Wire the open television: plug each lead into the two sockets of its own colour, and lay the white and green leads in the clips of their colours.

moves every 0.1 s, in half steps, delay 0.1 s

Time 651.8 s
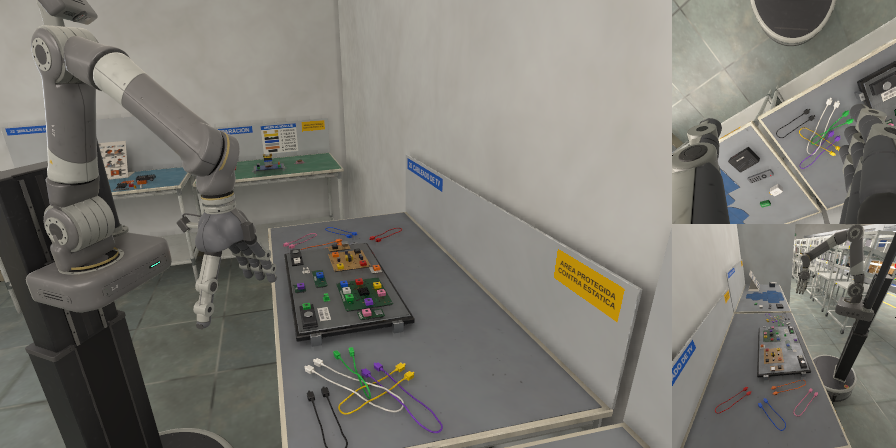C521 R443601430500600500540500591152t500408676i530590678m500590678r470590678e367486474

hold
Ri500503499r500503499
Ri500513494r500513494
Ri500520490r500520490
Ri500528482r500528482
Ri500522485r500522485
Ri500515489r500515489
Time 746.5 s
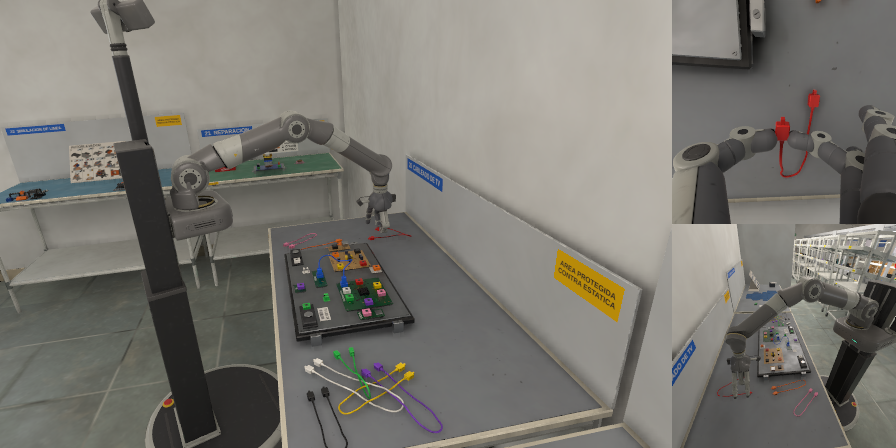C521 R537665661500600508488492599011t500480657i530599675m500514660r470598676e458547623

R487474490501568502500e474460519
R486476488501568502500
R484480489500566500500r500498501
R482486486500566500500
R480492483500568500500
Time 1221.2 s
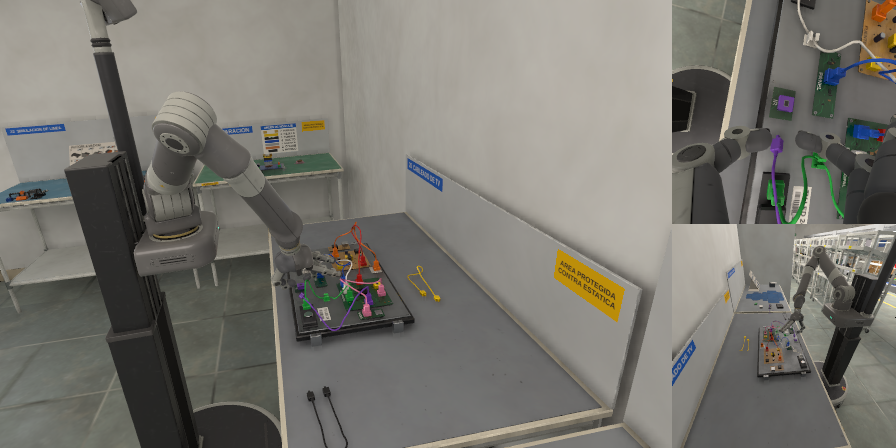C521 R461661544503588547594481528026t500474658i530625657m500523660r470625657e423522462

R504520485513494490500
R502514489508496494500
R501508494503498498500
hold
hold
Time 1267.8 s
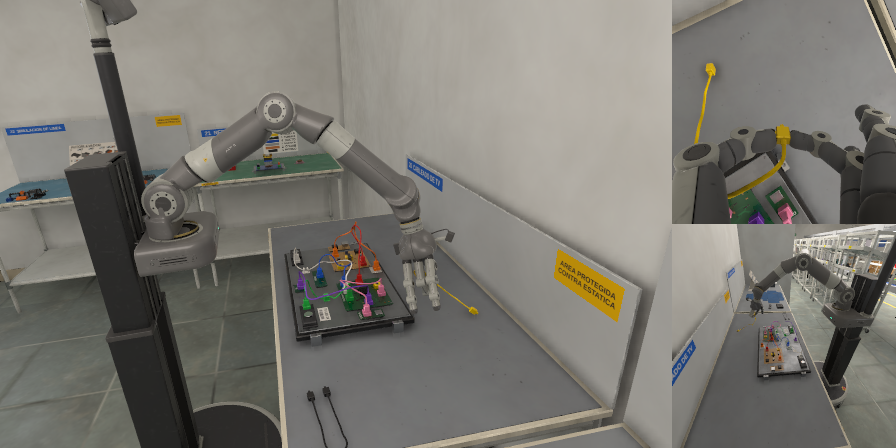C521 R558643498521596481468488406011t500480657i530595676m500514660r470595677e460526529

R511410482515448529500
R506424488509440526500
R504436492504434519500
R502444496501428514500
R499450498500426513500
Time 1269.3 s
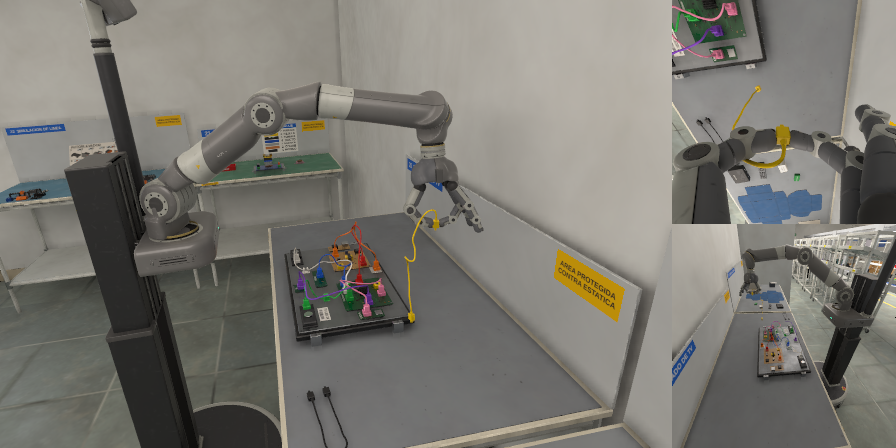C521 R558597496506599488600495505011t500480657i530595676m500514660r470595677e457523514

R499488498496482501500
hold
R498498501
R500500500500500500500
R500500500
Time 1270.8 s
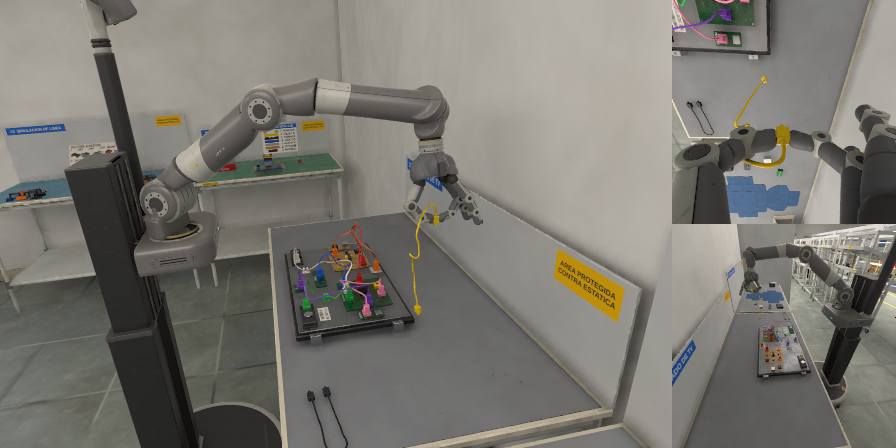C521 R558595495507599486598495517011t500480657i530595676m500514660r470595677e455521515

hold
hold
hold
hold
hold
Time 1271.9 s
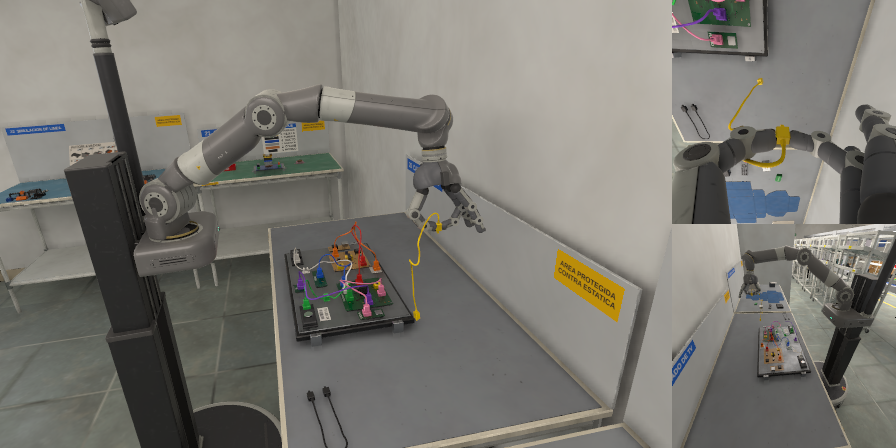C521 R561602496507599488598496517010t500481657i530597676m500514660r470596676e458524514

R520572510t500522486i500499500m500466474r500499500
R513566518502500499500t500522486i500497501r500497501
R501558524i500497502m500465474
R491550532t500522486r500498501e498496501
R485544539
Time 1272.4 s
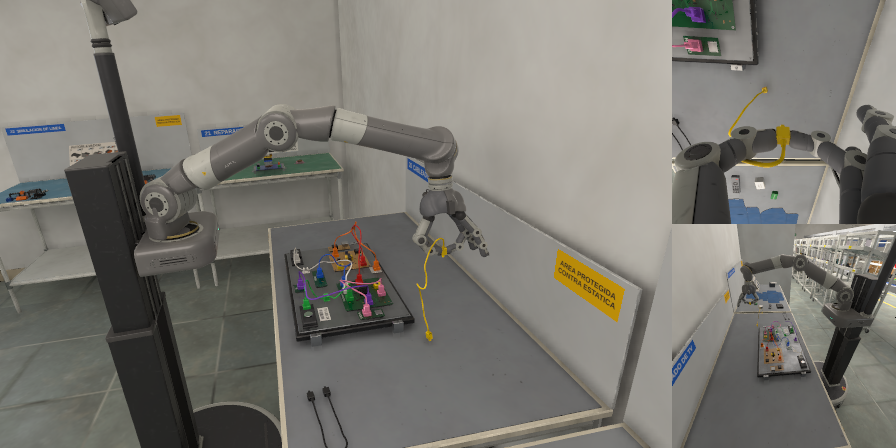C521 R564621500506599489598496517009t500481657i530596675m500514660r470596675e463534514

R481540544
R480536553
R478532557497500500500
R476532558
R473532561
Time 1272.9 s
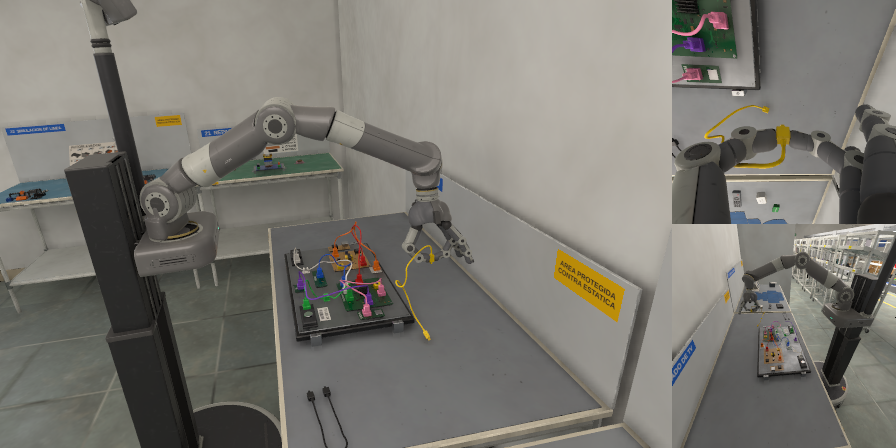C521 R559632514507599488598495518009t500481657i530596676m500514660r470595676e462530518

R470534560
R466536564499498498500
R461536565497498500500
R458534567
R456536564498498501500
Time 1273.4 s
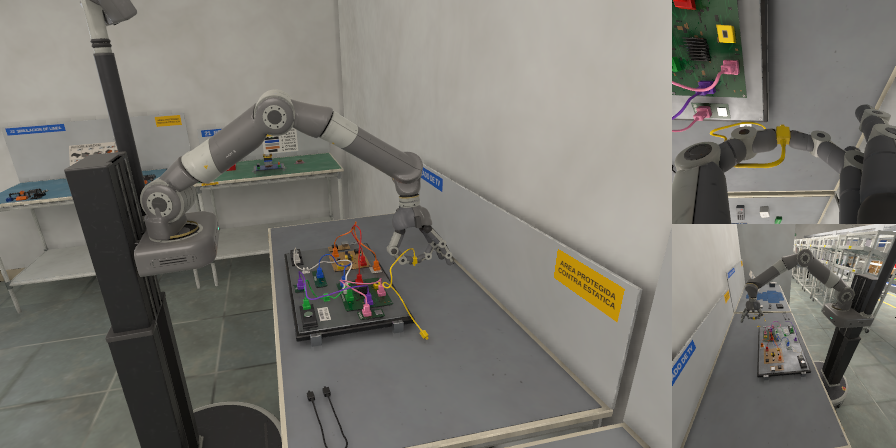C521 R550641531507599487598495518009t500481657i530596676m500514660r470595676e459526527

R455536559497498500500
R451536552496498498500
R448534544496498498500
R447532535496498498500
R448532527494496499500
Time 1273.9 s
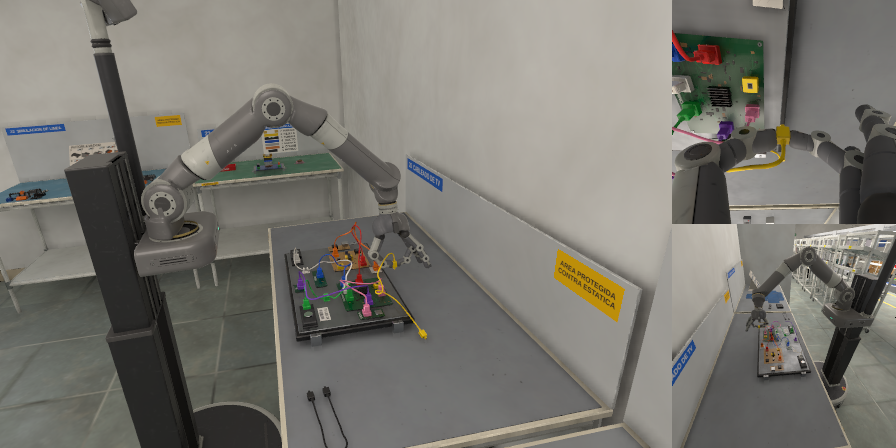C521 R536652546509598484598495520009t500481657i530596676m500514660r470595676e456522536

R453534518
R462536513497498500500
R472534506e503504510
R480530500e507508502
R486524498e506508501
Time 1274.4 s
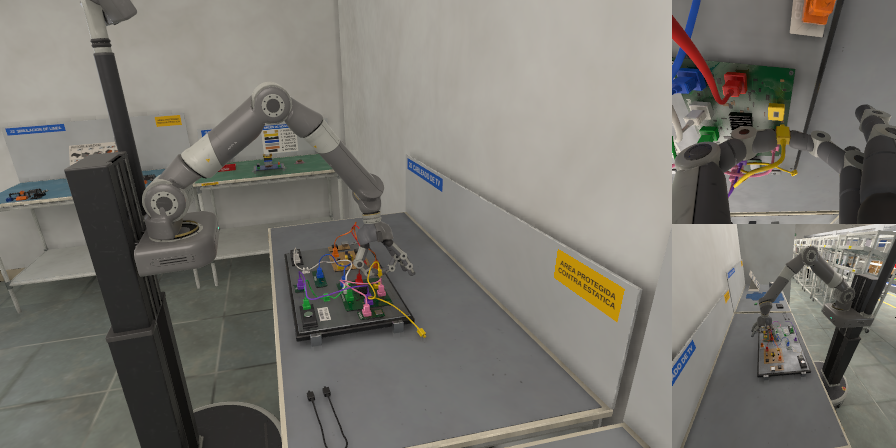C521 R526661550510598481597494522009t500481657i530596676m500514660r470595676e455521543

R492516499e504506502
Re501502502
hold
hold
hold
R498504501507502502500
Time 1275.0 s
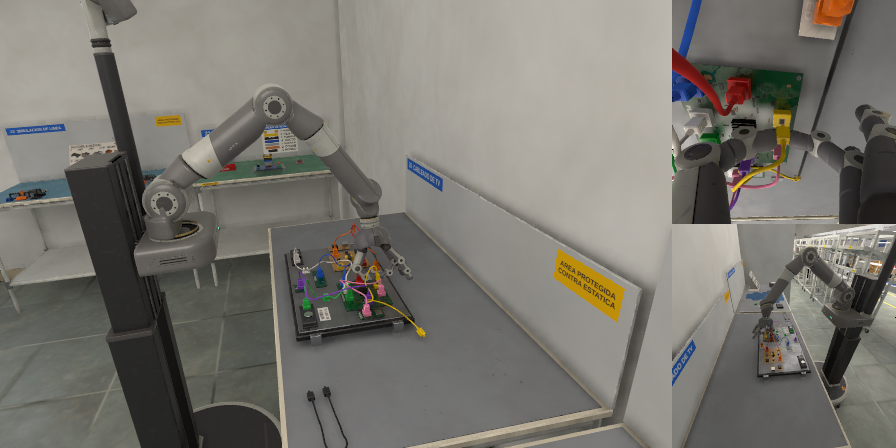C521 R524664550510598481597495522009t500481657i530596676m500514660r470595676e456522543

R498506501514504505500
R499506498511504504500
R500506497
R500508500
R500506500
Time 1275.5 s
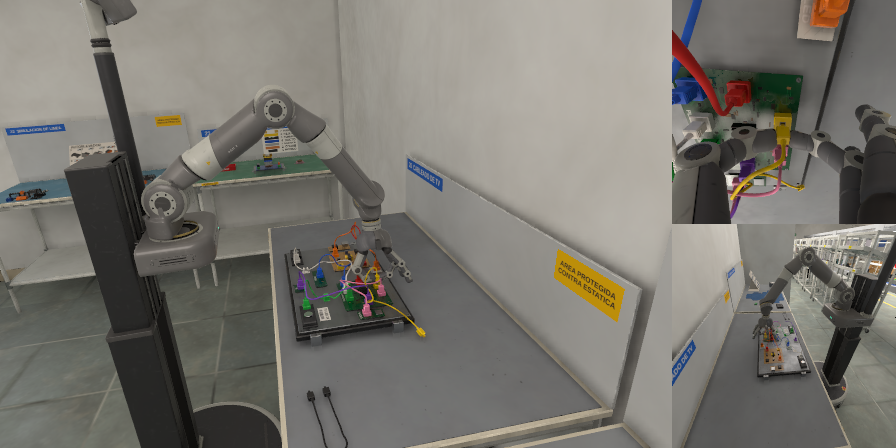C521 R524665550507599487598496520009t500481657i530596676m500514660r470595676e457523538

R500506497
R499506498
R499508498
R500510500
hold
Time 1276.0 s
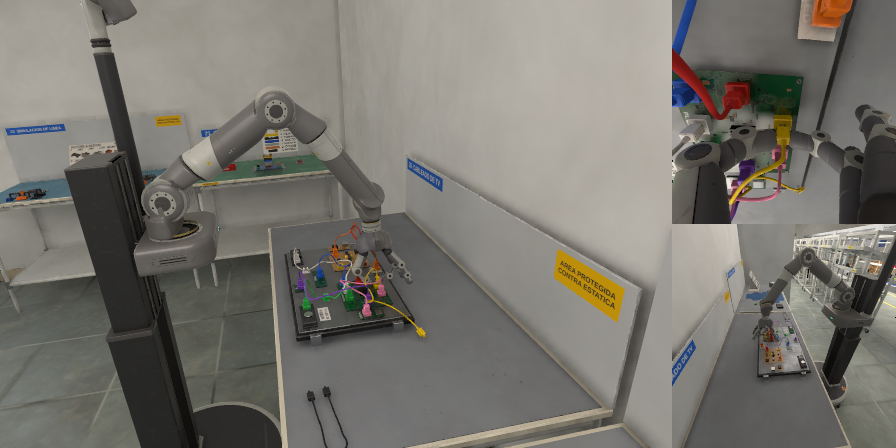C521 R524666550507599487598495520009t500481657i530596676m500514660r470595676e458524538

hold
hold
R499516498
R500524497
R500522497
hold
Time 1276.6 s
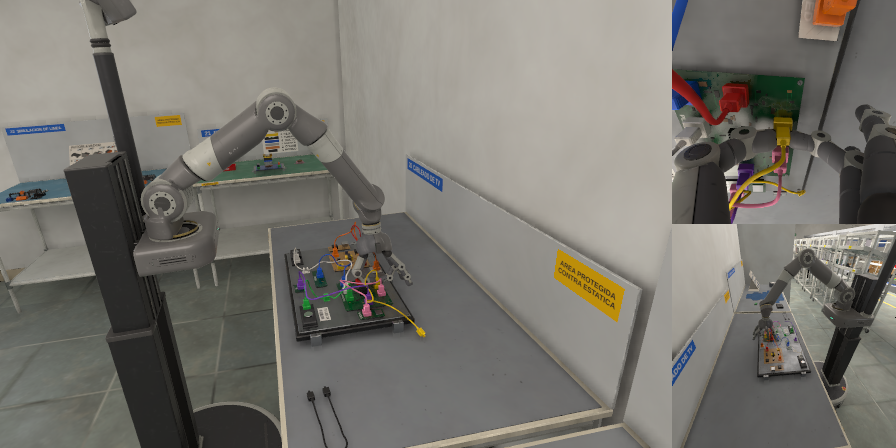C521 R524668550507599487598495520009t500481657i530596676m500514659r470595676e458525538

hold
R499512498
R500506500
R500502500500500500500
R500498500
hold
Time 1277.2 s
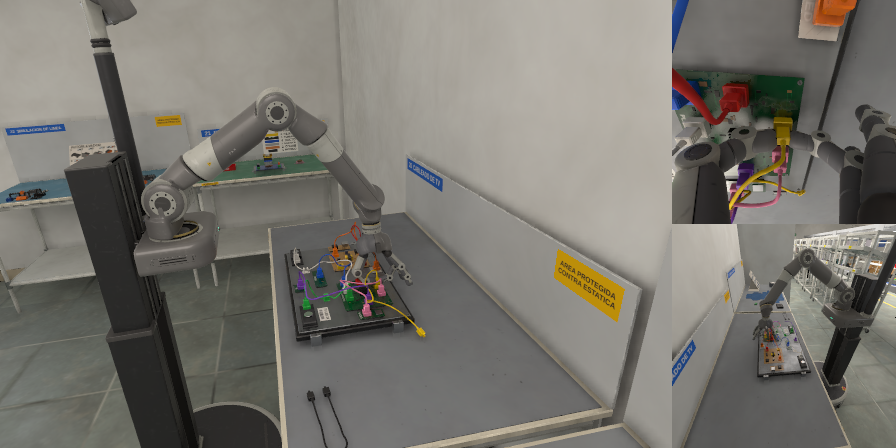C521 R524668550507599487598495520009t500481657i530596676m500514660r470595676e458524538

R500498500
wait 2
Rt500512494m500480489
Rt500500499m500499500
Rt500498500m500501500
Rt500497500m500502500
Rt500497499m500503499
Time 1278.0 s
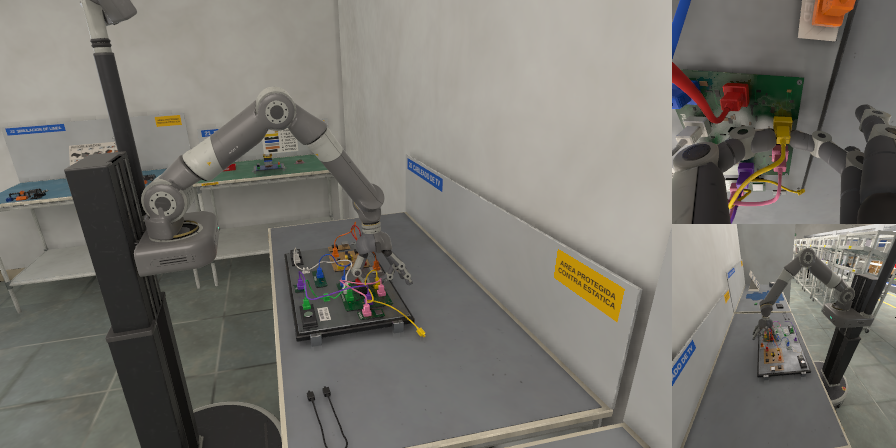C521 R524667550508599487598495520013t500479657i530596676m500515661r470595676e458524538

Rt500493500i500508496m500508499r500508496
Ri500517490m500509499r500516491
Rt500497501i500517490m500506500r500517490
Rt500500501i500516489m500502501r500516490
Ri500514489r500513491
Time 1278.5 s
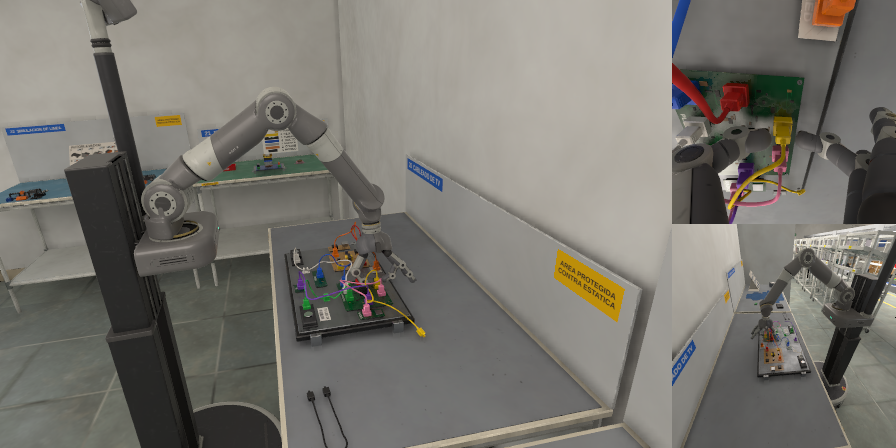C521 R524668550507599487598495520027t500473657i530611668m500524660r470610668e458524538

Ri500511491m500499500r500510492
Ri500508494r500508494
Rr500505496
hold
hold
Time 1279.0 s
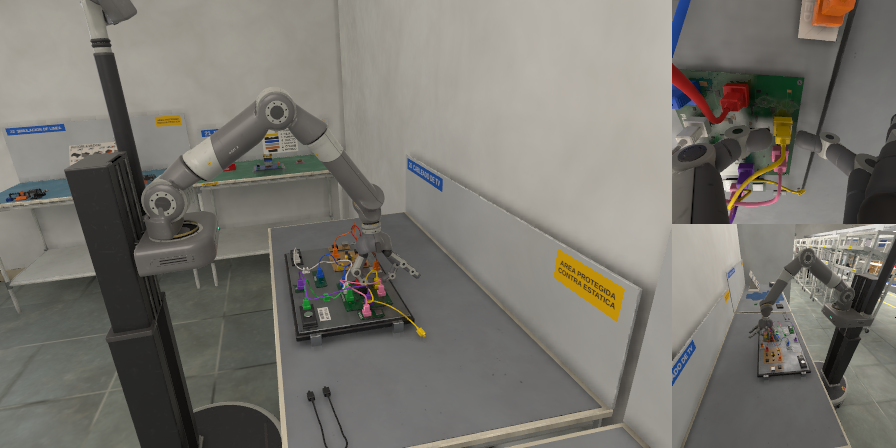C521 R524668550507599487598495520026t500474658i530625657m500523660r470624657e458524538

R499490508506500501500
R496478518511500502500
R497466522514500502500
R501460524515500504500
R510450520514500505500
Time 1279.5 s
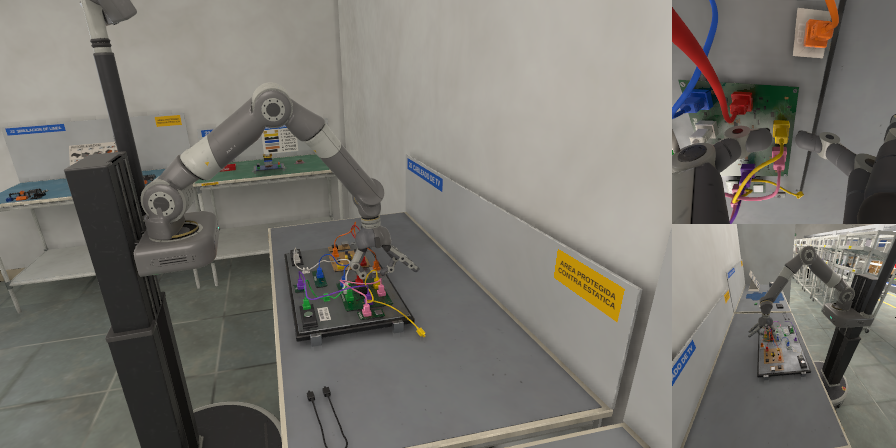C521 R524662554506600496598495520026t500474658i530625657m500523660r470624657e457521534

R516442511510504503500
R529436495506514501500
R543436477503526500500
R553446460500538500500
R557458447500550500500
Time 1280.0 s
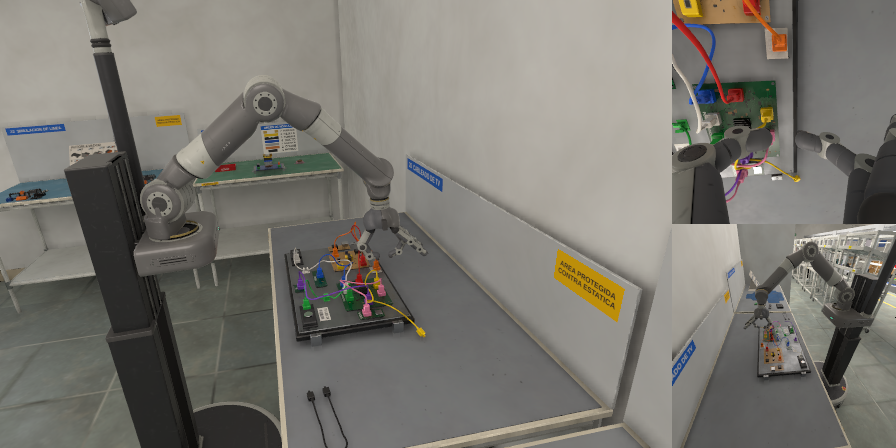C521 R532646553505600501600495505026t500474658i530625657m500523660r470624657e453517529

R553474440500558500500e513516490
R544488436500562500500
R538498434500566500500
R533504435499568498500
R530506434497568500500
